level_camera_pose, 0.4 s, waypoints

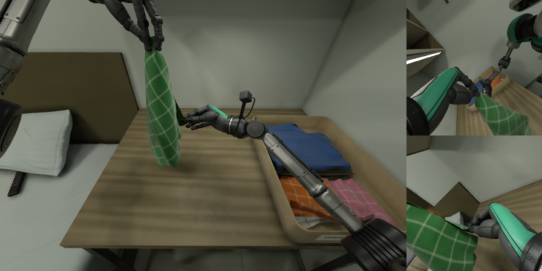R -53 297 427, -98 18 -10, -10 1 99, 0, tips 14 44 125, 22 49 125, 4 50 127, -12 47 122, -27 49 109. L -111 72 377, 40 91 -14, -88 42 20, 0, tips 9 -52 121, 20 -41 122, 10 -58 129, -13 -47 122, -27 -49 109. Base. Head 0 32. Camera 1284, 0 65 76, 100 0 0
R487574357402518490490501599000t500500500i500500500m500500500r500500500l500500500 L472518344540591486412542520000t500500500i500500500m500500500r500500500l500500500 B500500500 E500500

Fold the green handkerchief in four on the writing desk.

R493568358406534493491496599000t506540478i496477489m501487492 L467520346544589487411545511000t511473484i499511494m495519490l500499500
